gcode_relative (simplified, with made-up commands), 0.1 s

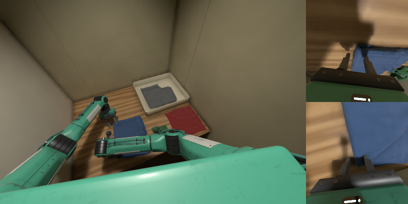R 376 198 36, 16 -9 -98, 14 -98 11, 43. L 591 234 38, -41 -18 -89, 15 -98 13, 44. Base. Head -9 52. Camera 130 -9 845, 61 -9 -79, -15 -99 0

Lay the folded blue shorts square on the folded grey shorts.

T1 G91 G1 X0.4 Y0.1 Z-1.3 A-0.3 B-0.3 C-0.1 S43.2
T2 G91 G1 X-0.2 Y0.2 Z-2.4 A-0.9 B-0.2 C0.2 S43.7
